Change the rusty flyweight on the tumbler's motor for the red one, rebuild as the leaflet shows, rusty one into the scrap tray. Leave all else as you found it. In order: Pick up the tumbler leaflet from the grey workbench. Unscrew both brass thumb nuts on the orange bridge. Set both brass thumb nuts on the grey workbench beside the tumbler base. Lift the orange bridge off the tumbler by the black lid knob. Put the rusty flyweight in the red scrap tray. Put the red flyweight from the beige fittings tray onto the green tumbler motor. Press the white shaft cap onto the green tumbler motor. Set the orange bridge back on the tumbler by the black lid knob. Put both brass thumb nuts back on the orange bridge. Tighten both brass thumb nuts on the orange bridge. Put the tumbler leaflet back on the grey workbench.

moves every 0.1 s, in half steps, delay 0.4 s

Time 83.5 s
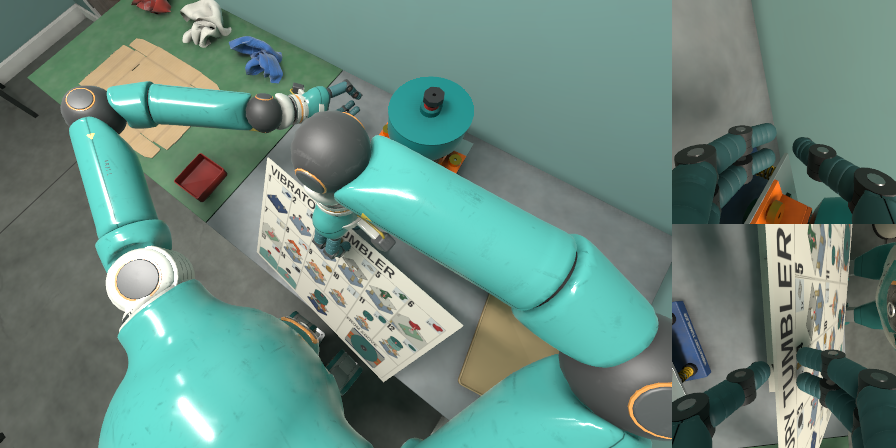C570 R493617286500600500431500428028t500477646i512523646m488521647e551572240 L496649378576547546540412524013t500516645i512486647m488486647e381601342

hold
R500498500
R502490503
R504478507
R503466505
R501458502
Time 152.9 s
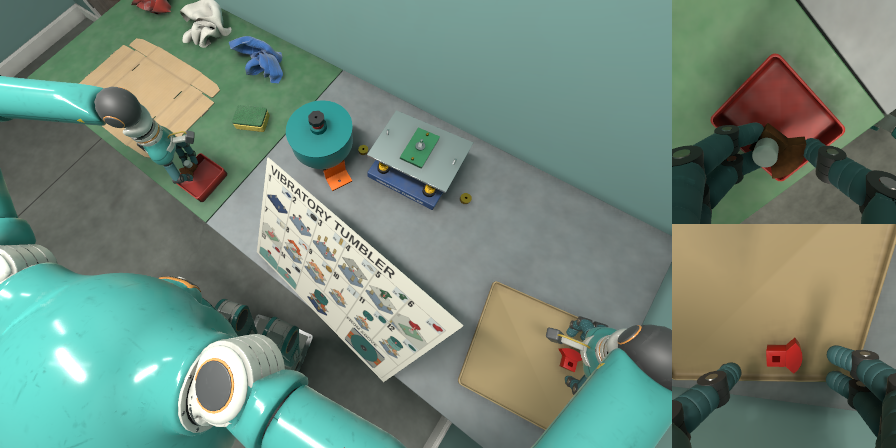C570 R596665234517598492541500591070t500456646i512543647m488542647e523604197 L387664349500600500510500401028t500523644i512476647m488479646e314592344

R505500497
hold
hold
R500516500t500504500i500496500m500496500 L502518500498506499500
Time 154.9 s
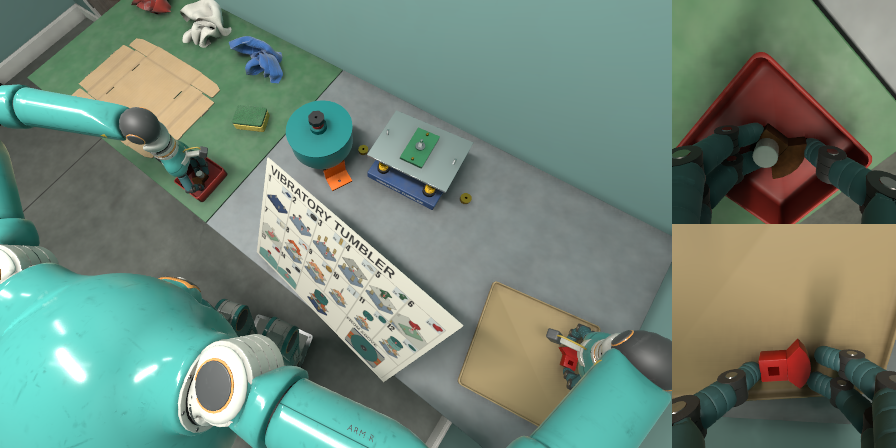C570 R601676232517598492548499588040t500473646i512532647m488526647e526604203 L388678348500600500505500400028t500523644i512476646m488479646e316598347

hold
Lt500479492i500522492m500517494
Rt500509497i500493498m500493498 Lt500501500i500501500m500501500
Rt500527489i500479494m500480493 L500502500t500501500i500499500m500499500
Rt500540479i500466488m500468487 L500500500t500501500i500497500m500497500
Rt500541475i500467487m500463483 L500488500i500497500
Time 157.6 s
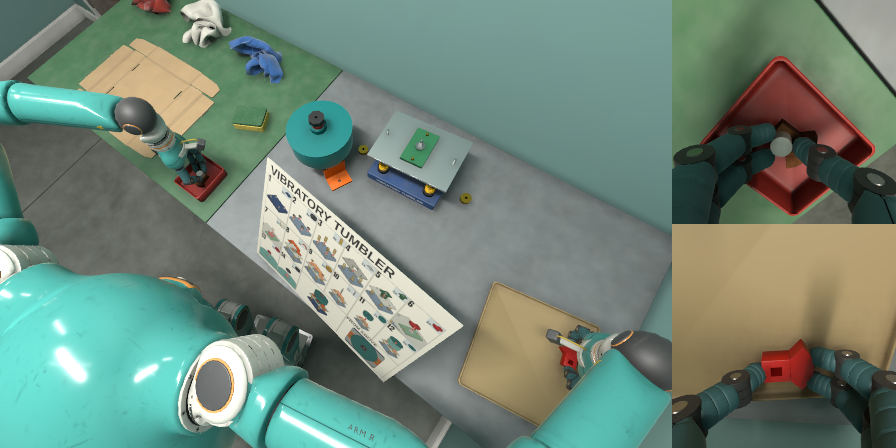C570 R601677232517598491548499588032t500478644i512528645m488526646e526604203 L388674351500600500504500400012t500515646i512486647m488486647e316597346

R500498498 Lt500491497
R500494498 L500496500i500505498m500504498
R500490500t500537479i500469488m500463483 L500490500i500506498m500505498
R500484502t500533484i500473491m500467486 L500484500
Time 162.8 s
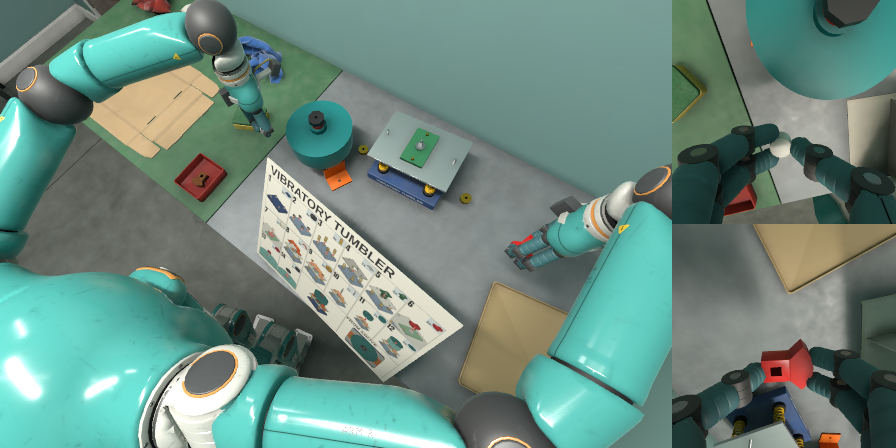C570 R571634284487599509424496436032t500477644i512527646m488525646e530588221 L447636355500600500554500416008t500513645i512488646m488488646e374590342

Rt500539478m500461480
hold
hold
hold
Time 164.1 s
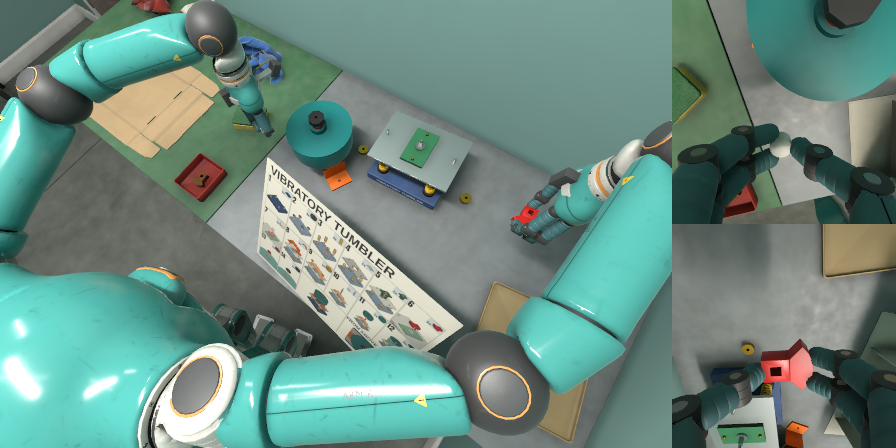C570 R572631294484598511446500416032t500477644i512527646m488525646e530589235 L447636355500600500554500416008t500513645i512488646m488488646e374590342

hold
Re497484503
Re495480503
hold
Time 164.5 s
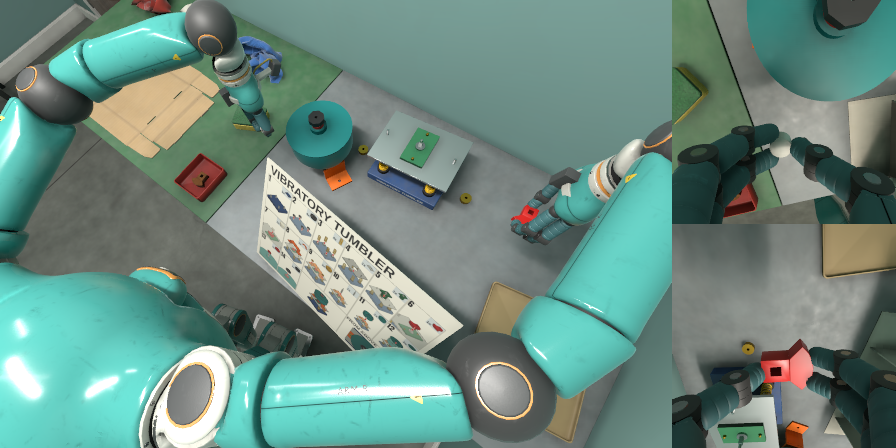C570 R572631294484598511445500416032t500477644i512527646m488525646e530585235 L447636355500600501554500416008t500513645i512488646m488488646e374589342

Re497488503
hold
hold
hold
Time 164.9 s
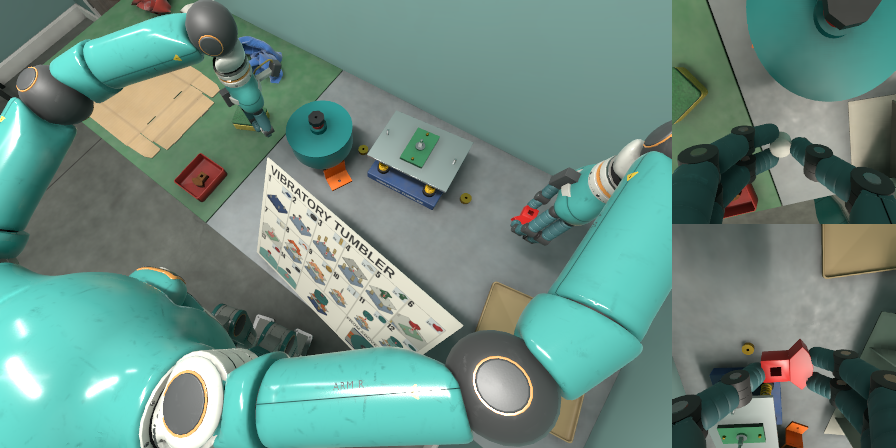C570 R572631294484598511446500416032t500477644i512527646m488525646e529582236 L447636355500600500554500416008t500513645i512488646m488488646e374590342

hold
R486500518
R469498539
R449492565
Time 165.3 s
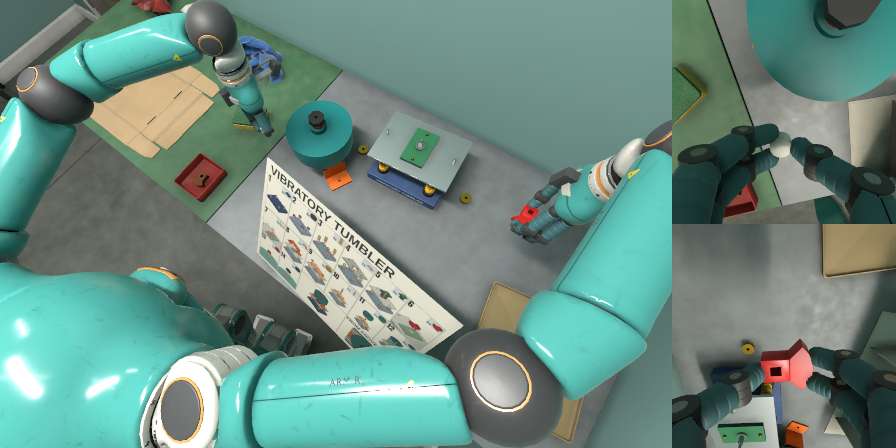C570 R572631294484598511446500416032t500477644i512527646m488525646e528580236 L447636355500600500554500416008t500513645i512488646m488488646e374590342

R433484583
R423478594500498500500
R422474597
R420474599
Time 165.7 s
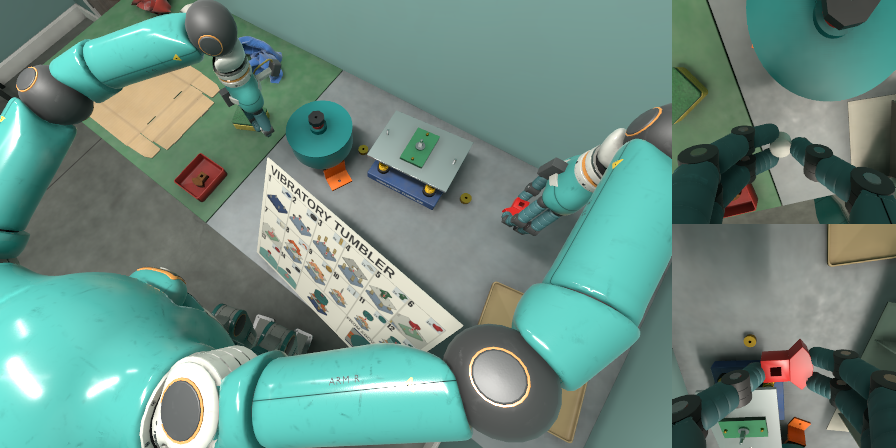C570 R568631299484598511445500416032t500477644i512527646m488525646e528580237 L447636355500600501554500416008t500513645i512488646m488488646e374590342

R422478597
R422490599500500500500e467488581
R425506594
R444534570500500500500
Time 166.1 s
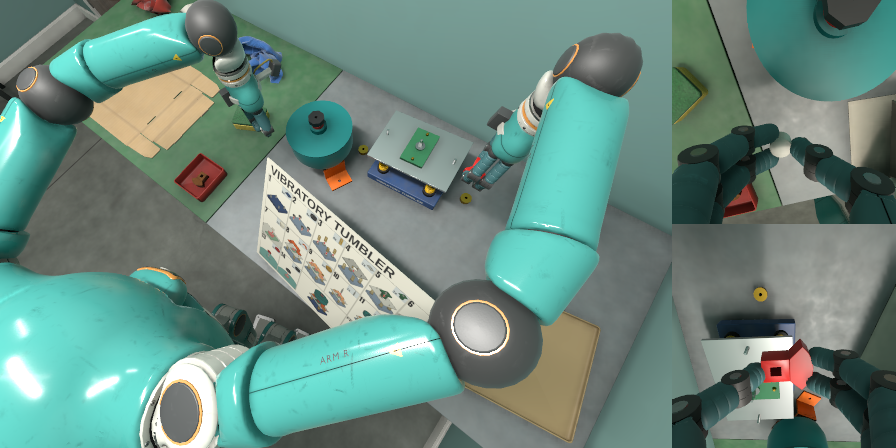C570 R552626320484598510446500416032t500477644i512527646m488525646e525578247 L447636355500600501554500416008t500513645i512488646m488488646e374590342

R466558544
R486556518
R495542505
R500522500
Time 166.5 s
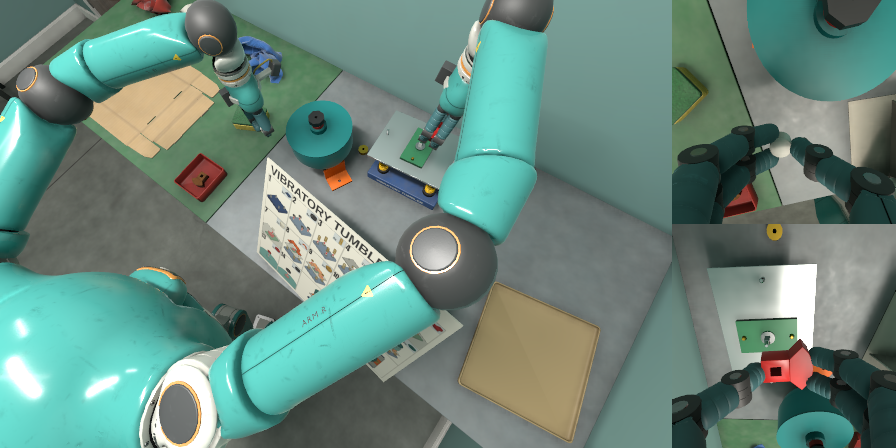C570 R535626340484598510446500416032t500477644i512527646m488525646e519576263 L447636355500600501554500416008t500513645i512488646m488488646e374590342

hold
hold
hold
hold
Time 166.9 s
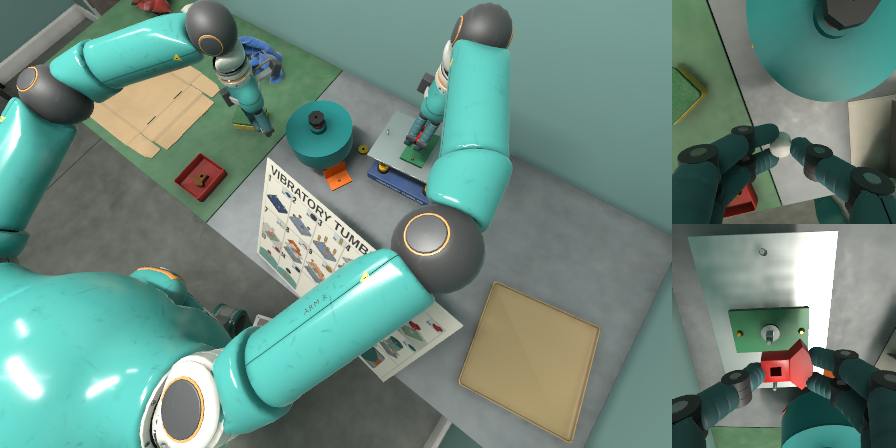C570 R532637344484598510446500416032t500477644i512527646m488525646e518580268 L447636355500600501554500416008t500513645i512488646m488488646e374590342

R505512505
R509526510500502500500
R506532509
R503526505
R502520501
R500516500
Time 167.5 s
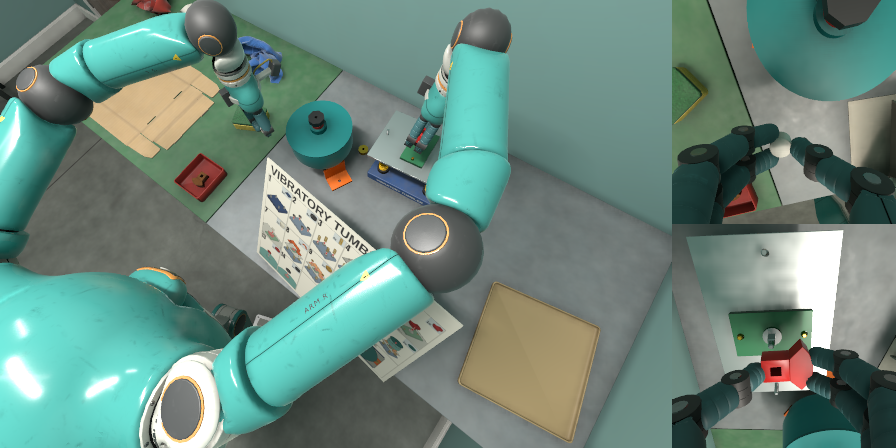C570 R533639345484598510446500416032t500477644i512527646m488525646e518581268 L447636355500600501554500416008t500513645i512488646m488488646e374590342

R500514498
R500518500
R500522500
R502528500t500538479m500460479
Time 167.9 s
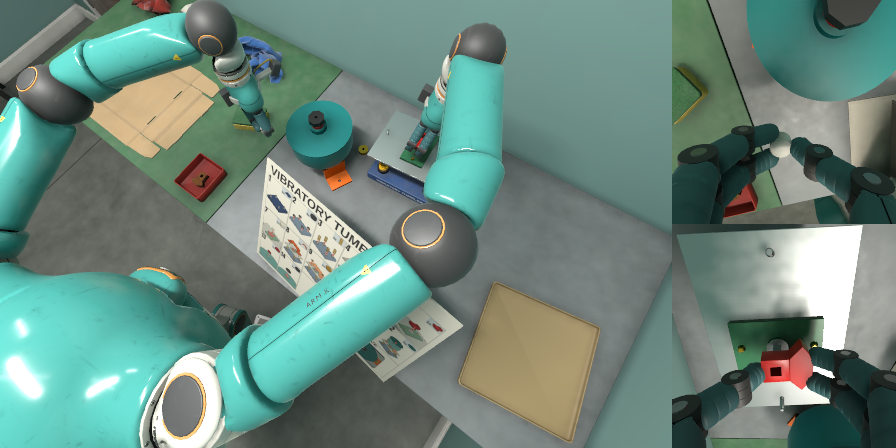C570 R534644346484598510446500416032t500477644i512527646m488525646e518584270 L447636355500600501554500416008t500513645i512488646m488488646e374590342

R502530500
R500530500
R500522500
hold
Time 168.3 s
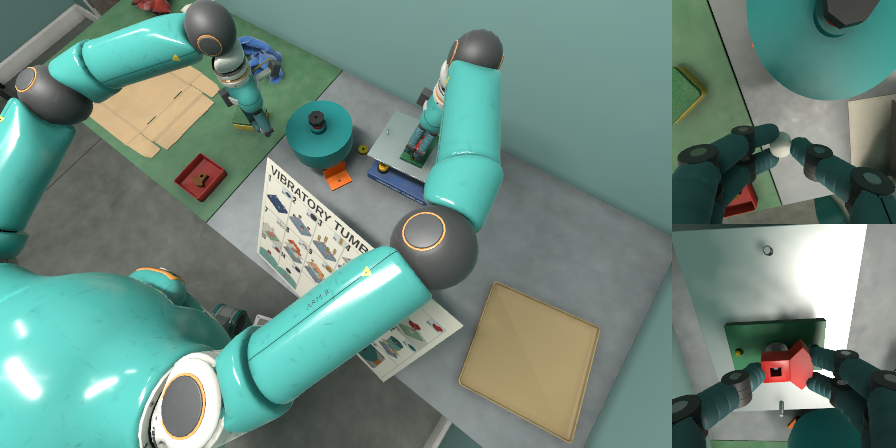C570 R534646346484598511445501416032t500477644i512527646m488525646e519585269 L447636355500600501554500416008t500513645i512488646m488488646e374590342

hold
R502508500t500521492i500483495m500478492 L492496508498496500500
R502504500t500501500i500499500m500499500 L480492520498492500500
R502500500t500499500i500501500m500501500 L463488534500486500500
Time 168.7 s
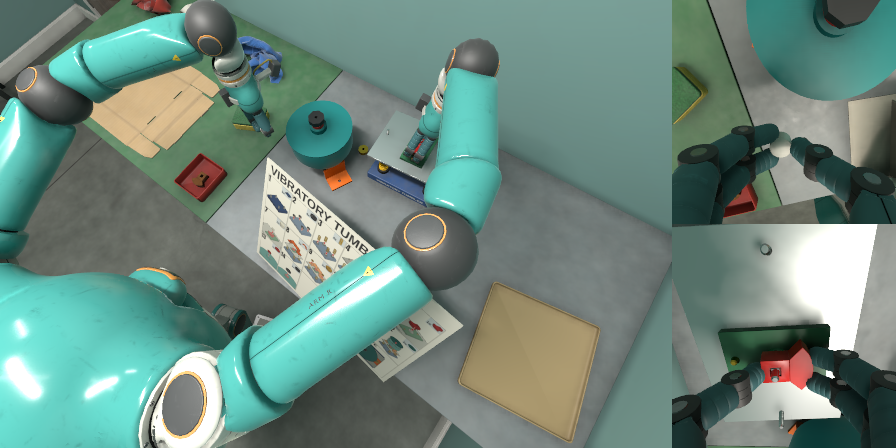C570 R534649346484598511445501416032t500477644i512527646m488525646e519586269 L447636355500600501554500416008t500513645i512488646m488488646e374590342

R502496500t500498500i500502500m500502500 L451486544500478500500
R500484500t500497500i500503500m500503500 L441482550500470500500
R498464500t500491500i500507500m500506500 L435478554500466500500
R490438502t500491500i500507500m500506500 L434478556500462500500
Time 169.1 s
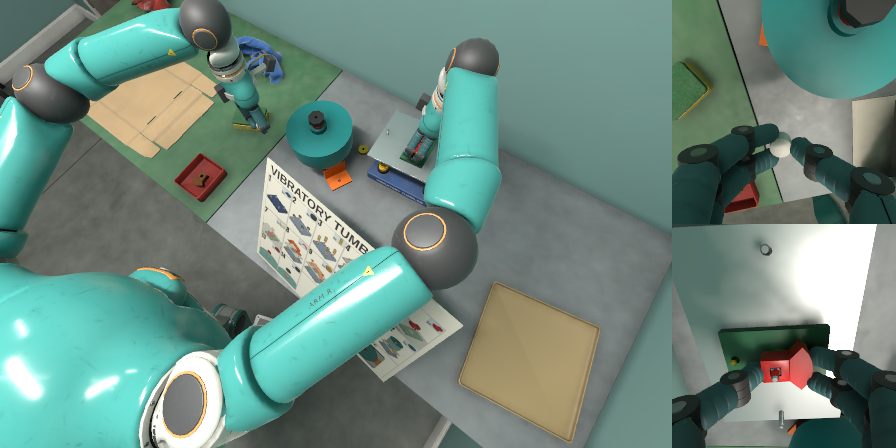C570 R534649346484598511445500416035t500476644i512528646m488527646e519586269 L444635357500600500557500418008t500513645i512488646m488488646e372589343

R477426508t500493501i500503501 L434480556500462500500
R443440521e480462511 L439480553500468500500
R417464530 L446482547500474502500
R421480529 L460488535500484502500
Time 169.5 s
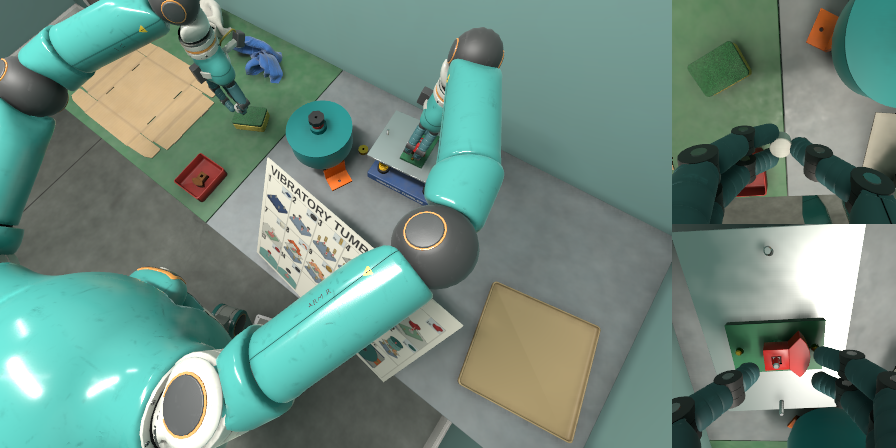C570 R534644346484598510445500416046t500469644i512533646m488531646e519585269 L431631368500600500574500433008t500513645i512488646m488488646e362588346

R443488521 L472492526500490500500
R473492509 L487496512500496500500
R490496502 L497498503
hold
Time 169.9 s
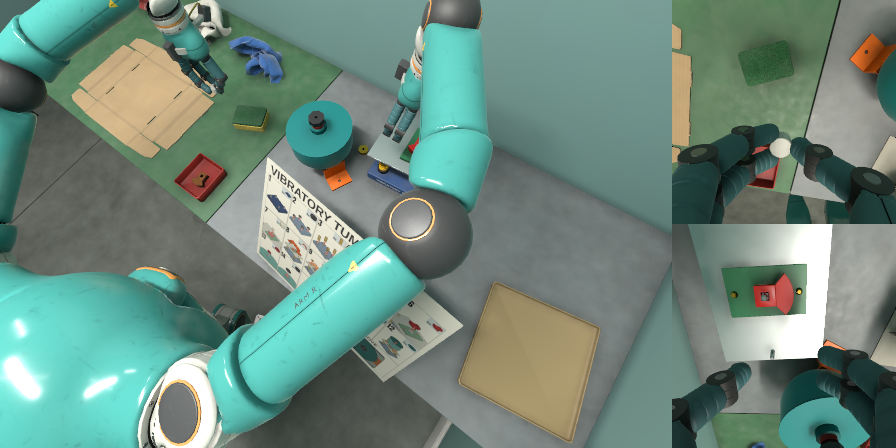C570 R520632351484598510445500416053t500464645i512535647m488534646e515577271 L418627379500600500587500451008t500513645i512488646m488488646e354586347

hold
hold
hold
hold
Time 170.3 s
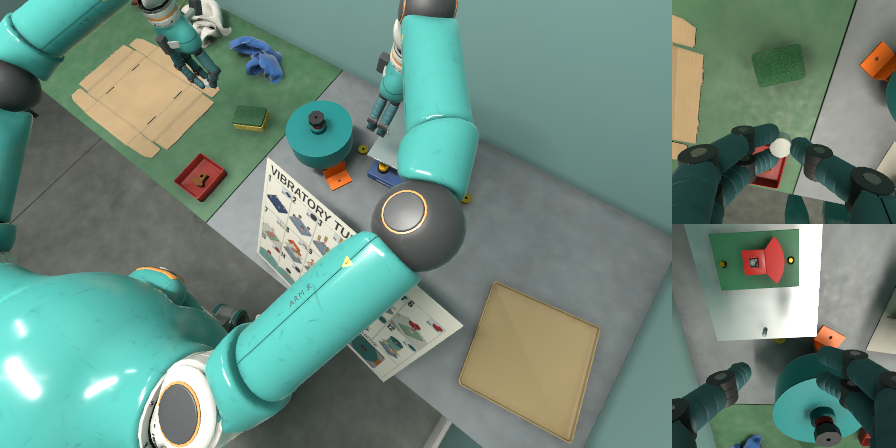C570 R515631353484598510445500416053t500464645i512535647m488534646e513576273 L416626382500600500589500454008t500513645i512488646m488488646e351585348

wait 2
L500500502 B501498497
B504494488
B509487476
B513481463
B517475453
L504500499 B519470444
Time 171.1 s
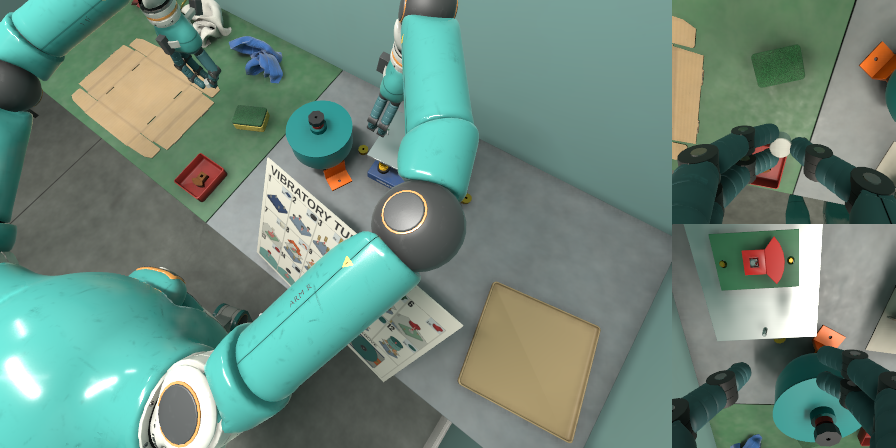C570 R515631352484598510445500416053t500464645i512535647m488534646e514576273 L416626382500600500588500453008t500513645i512488646m488488646e352585348

B521466438
B522464434
B522464433
B522464434
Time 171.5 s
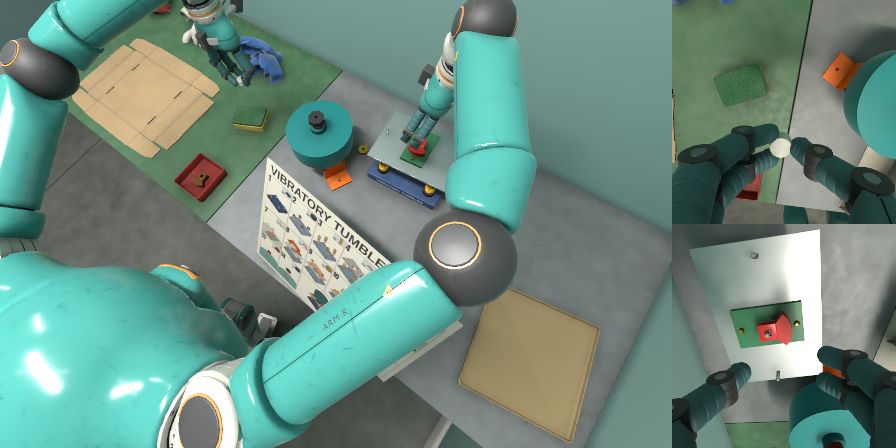C570 R536631341486598512437500422053t500464645i512535647m488534646e526576262 L440626380500600500583500445008t500513645i512488646m488488646e373585353

B521467439
B519470444
B516475452
B512481463
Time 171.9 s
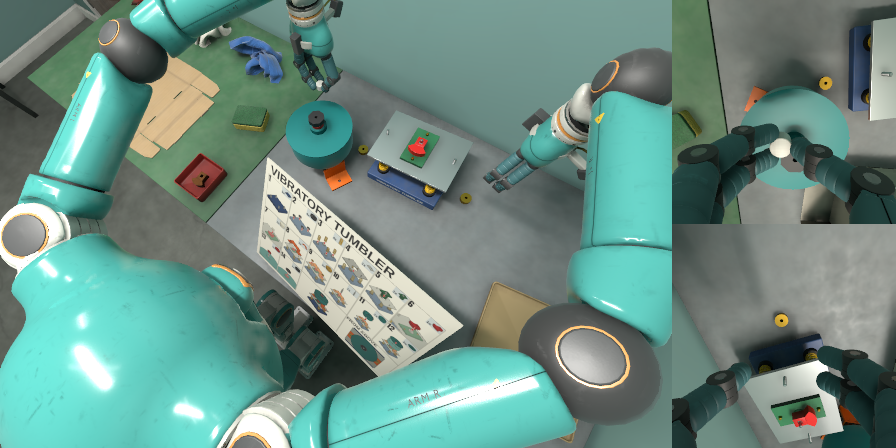C570 R573631313488598515423500436053t500464645i512535647m488534646e547576238 L486626370500600500571500430008t500513645i512488646m488488646e415585356

B508487476
B504494488
hold
hold
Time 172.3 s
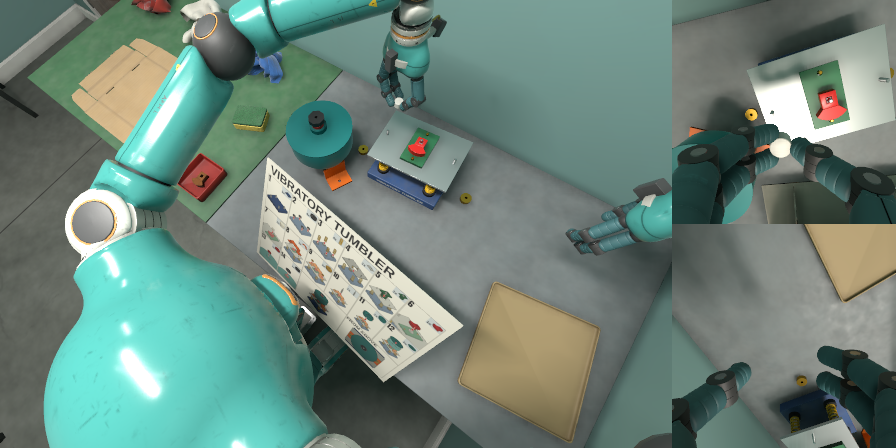C570 R600631284490598517413500450053t500464645i512535647m488534646e561576213 L524626355499600500558500419008t500513645i512488646m488488646e451585353

hold
hold
hold
hold
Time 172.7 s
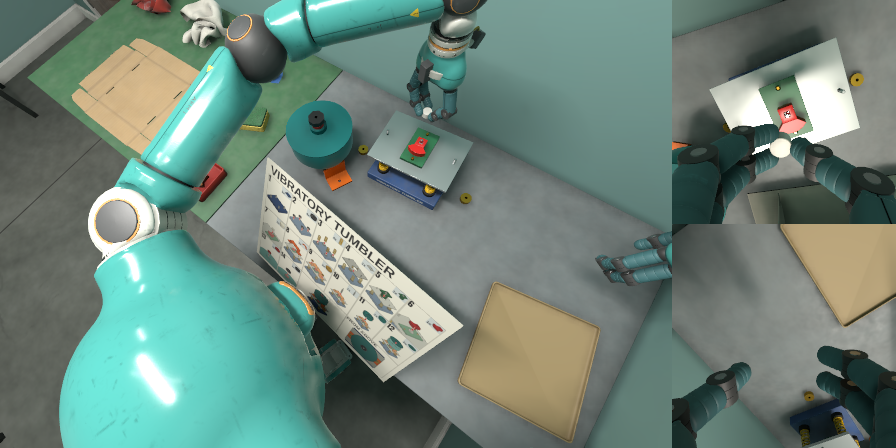C570 R606631275491598517411500454053t500464645i512535647m488534646e564576206 L533626349499600500554500416008t500513645i512488646m488488646e461585351

hold
R487504512503514506500 L503510497
R476508524507530513500 L504522493
R467510532510546519500 L506532492500502500500
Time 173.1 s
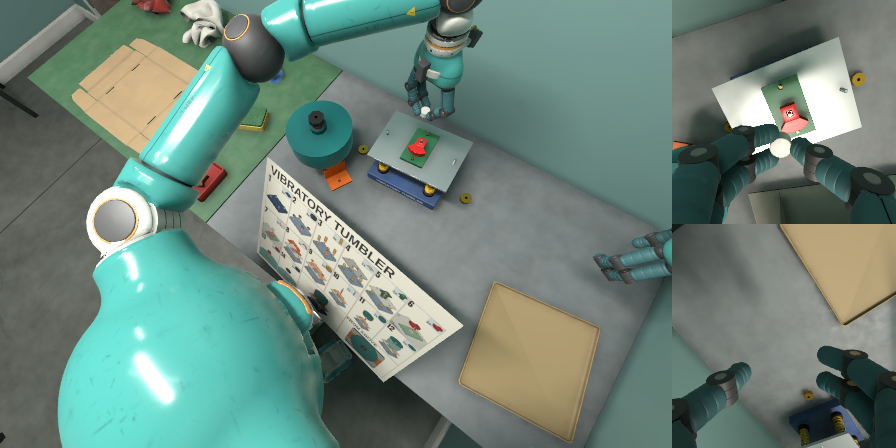C570 R605631275491598517411500454053t500464645i512535647m488534646e564576207 L533626349500600500554500416008t500513645i512488646m488488646e460585351

R464510535511556526500 L507536490
R464510535512562530500 L506536492500502500500
R468510531509562533500 L503532494
R470510529509560536500 L499526499
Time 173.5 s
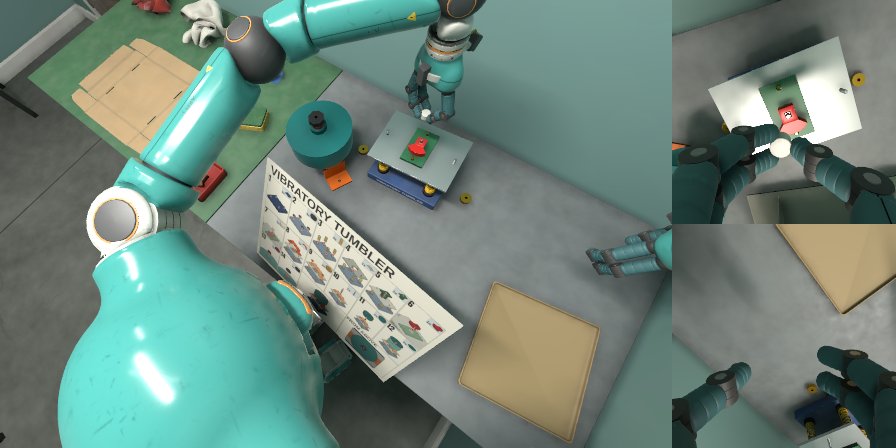C570 R602632278489597520407497464053t500464645i512535647m488534646e564576206 L533628349500600500554500416008t500513645i512488646m488488646e461586351

R473510529508558537500 L500518500
R473508526506556541500 L500510500
R474508525505556543500e500504486 L500504500
R474508525503554544500
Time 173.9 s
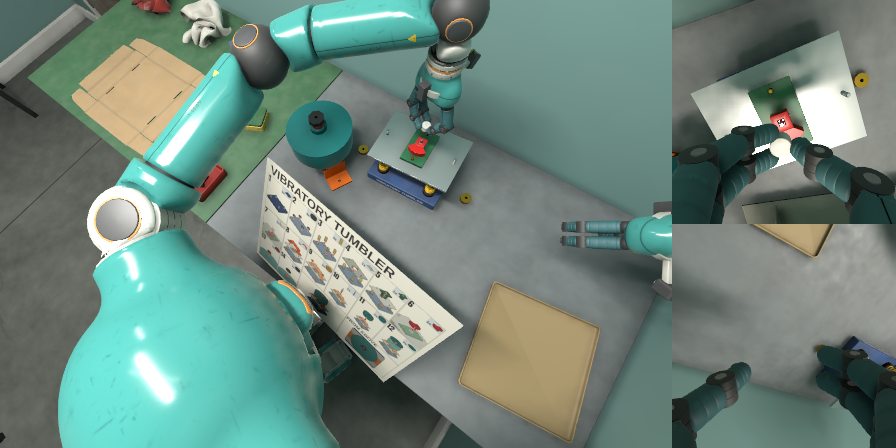C570 R595634285481592534403478506053t500464645i512535647m488534646e565578203 L534636347500600500553500415008t500513645i512488646m488488646e461590352

R474508525502552545500
R476510524502550548500
R476510524501548550500
R474508525499544554500
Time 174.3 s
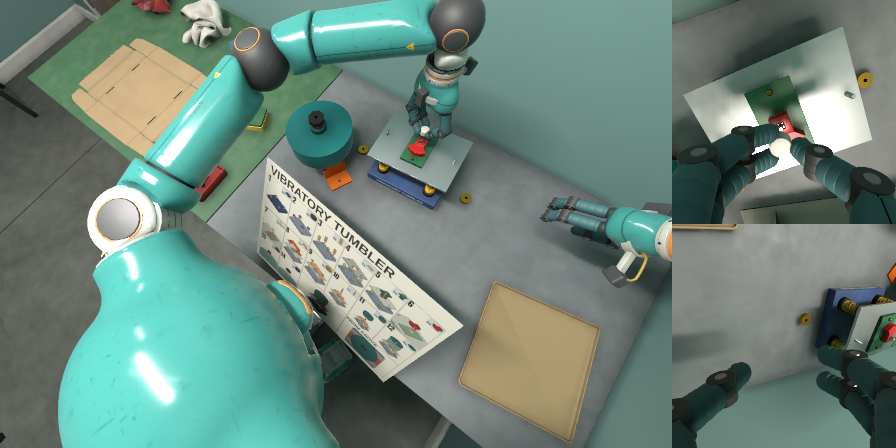C570 R589636292473583549424451542053t500464645i512535647m488534646e566580200 L534638347500600500553500415008t500513645i512488646m488488646e461591352

R474508525498542555500
R473510526498540555500
R474510528496540557500
R474510528495538558500
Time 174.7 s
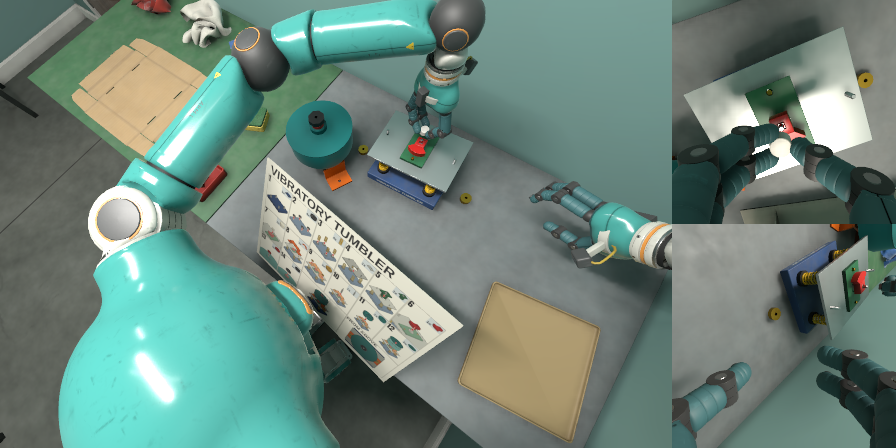C570 R583637298467571561466430563053t500464645i512535647m488534646e566582198 L534638347500600500553500415008t500513645i512488646m488488646e461591352

R473510526493534559500
R470510529495530561500
R467510532493528562500
R464512535493526565500
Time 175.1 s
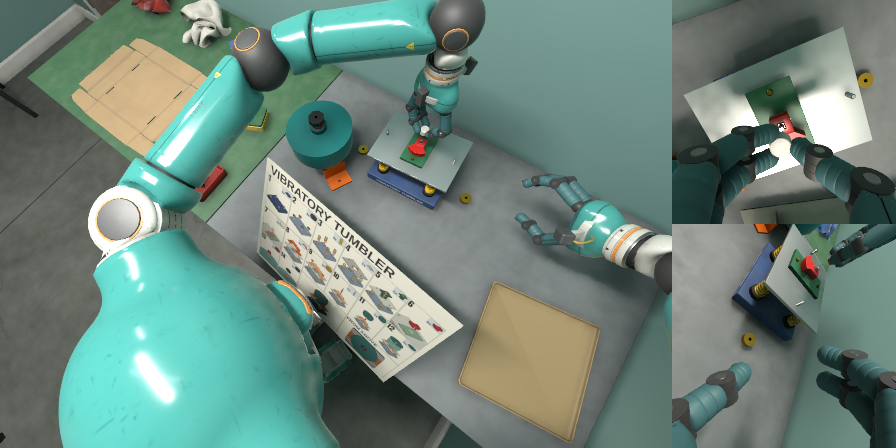C570 R577639304460557572517428567053t500464645i512535647m488534646e567586198 L534638347500600500553500415008t500513645i512488646m488488646e461591352

R464512538493524562500
R467512535495518552500
R471508528495510538500
R483504517498506521500
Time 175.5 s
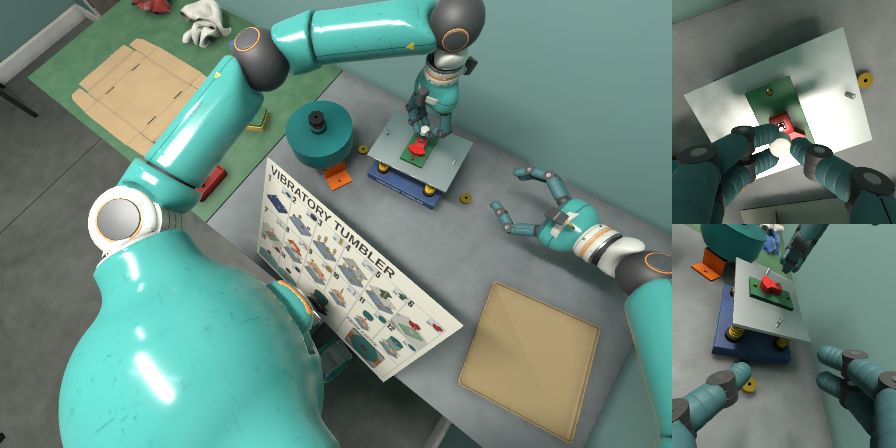C570 R571641310456541579561449561053t500464645i512535647m488534646e569592199 L534638347500600500553500415008t500513645i512488646m488488646e461591352

R494502506
R500500500500500500500
R501500499
hold
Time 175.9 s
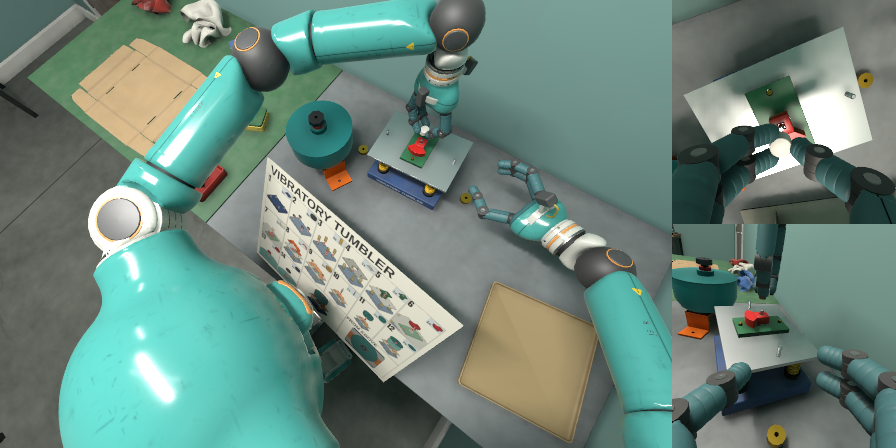C570 R564643318453527584583481552053t500464645i512535647m488534646e569599203 L534638347500600500553500415008t500513645i512488646m488488646e461591352

R500500500500500500500
R500500500
L499500501
hold
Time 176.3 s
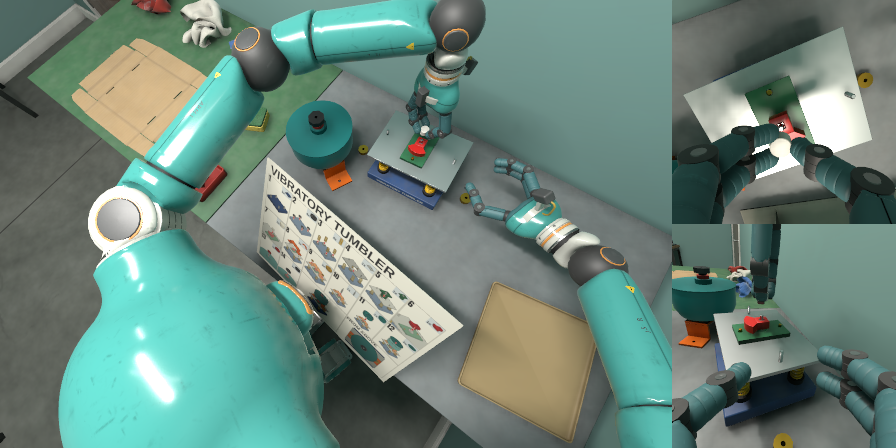C570 R563643318453526585584483552053t500464645i512535647m488534646e569599203 L534638347500600500553500415008t500513645i512488646m488488646e461591352

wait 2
L501514499
L501526499
L500530500
L501522501
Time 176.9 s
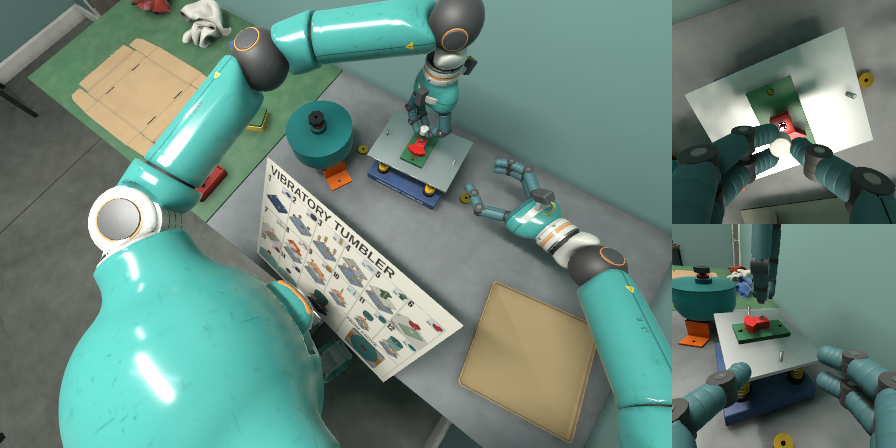C570 R563643318453526585584483552053t500464645i512535647m488534646e569599203 L534638347500600500553500415008t500513645i512488646m488488646e461591353

L500518500
L500514500
L500512500
L500510500
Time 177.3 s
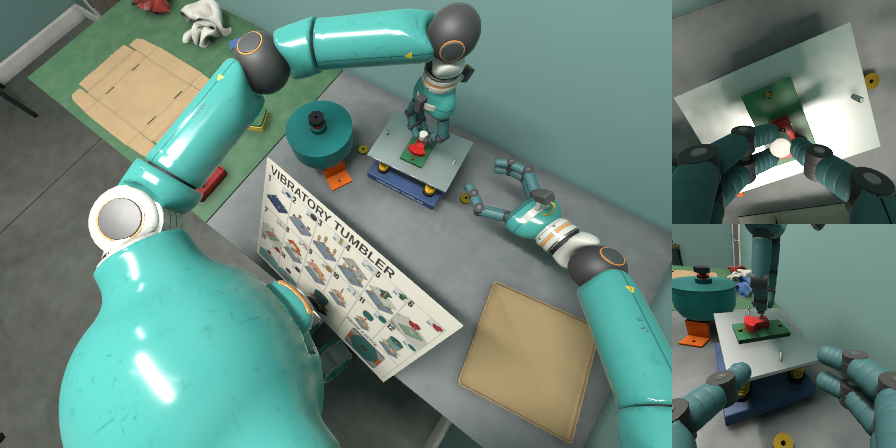C570 R563643318453526585584483552053t500464645i512535647m488534646e569599203 L534643347500600500553500415008t500513645i512488646m488488646e461594353

L500508500
hold
hold
L500498500t500494498i500504499m500505498
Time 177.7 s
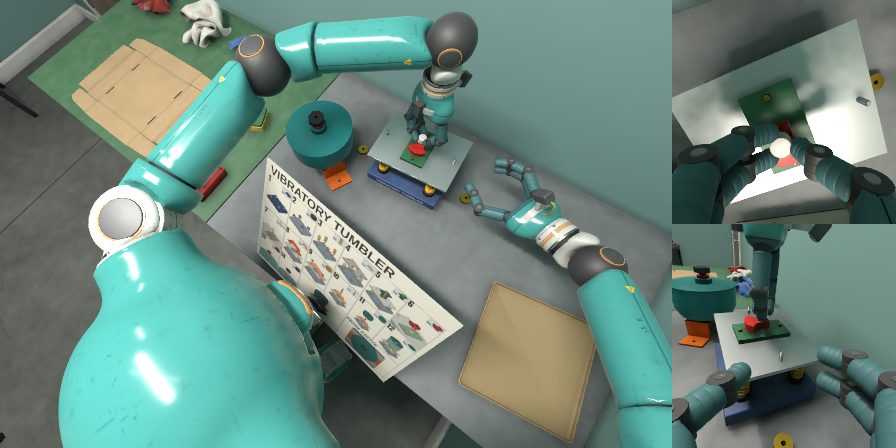C570 R563643318453526585584483552053t500464645i512535647m488534646e569599203 L534646347500600500553500415008t500513645i512488646m488489646e460595353

Lt500498499i500501499m500502499
Lt500501500i500499500m500499500
L500496500t500502500i500498500m500498500
L500486500t500503500i500497500m500497500
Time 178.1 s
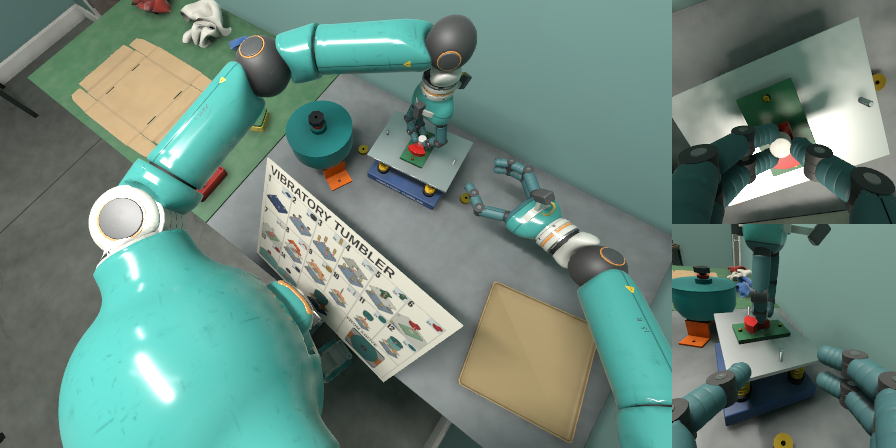C570 R563643318453526585584483552053t500464645i512535647m488534646e569599203 L534647347500600500553500415008t500513645i512488646m488489646e460596353

L499478501t500504500i500496500m500496500
L494476508t500505500i500495500m500494500
L488482520
L485490525
